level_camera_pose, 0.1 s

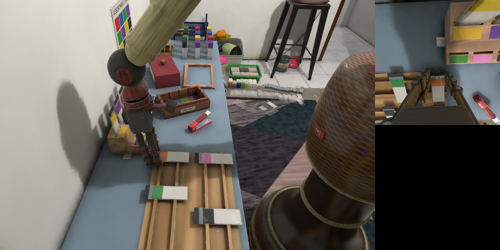R -96 522 477, 13 99 0, 3 0 100, 40. Camera 553, 0 65 76, 100 0 0
R476631369513599500503500600040

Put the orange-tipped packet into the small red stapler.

R476628370513599500503500600038
